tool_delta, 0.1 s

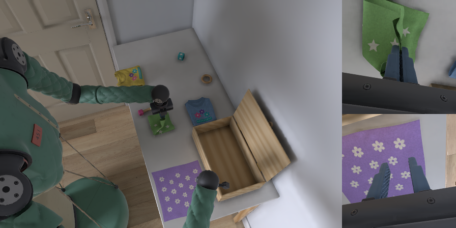R 140 1285 328, 0 100 0, 29 0 -96, 31. L -54 1295 755, 2 100 1, 95 -2 30, 2. Base. Camera 2155, -1 86 51, 100 1 0

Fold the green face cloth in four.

R500500500 L499511515507500500498 B500500500
